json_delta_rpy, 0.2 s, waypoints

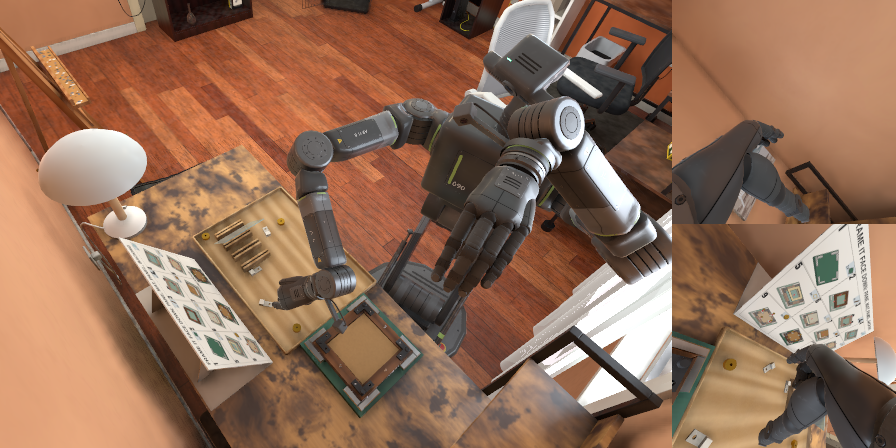R 506 -255 138, -40 -26 -88, 77 -62 -16, 72, tips 15 -12 123, 15 106 124, 6 43 75, -10 40 66, -21 39 59. L 569 39 710, 59 0 -81, -81 0 -59, 96, tips 15 12 123, 21 -106 124, 4 -106 125, -13 -107 122, -28 -104 102. Base. Camera 893 35 1145, -53 -27 -81, -56 82 8

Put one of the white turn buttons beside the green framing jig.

{"right": {"position": {"x": 3.3, "y": -15.4, "z": -0.6}, "rotation": {"roll": -3.4, "pitch": 1.0, "yaw": 9.5}, "thumb": {"thumb_x": 0.5, "thumb_y": 0.1, "thumb_z": -0.4}, "index": {"index_x": 0.2, "index_y": 0.4, "index_z": -0.4}, "middle": {"middle_x": 0.0, "middle_y": 0.0, "middle_z": -0.1}, "ring": {"ring_x": 0.0, "ring_y": 0.0, "ring_z": 0.2}, "little": {"little_x": 0.3, "little_y": 0.0, "little_z": 0.0}}, "left": {"position": {"x": 0.0, "y": 0.0, "z": -0.1}}}
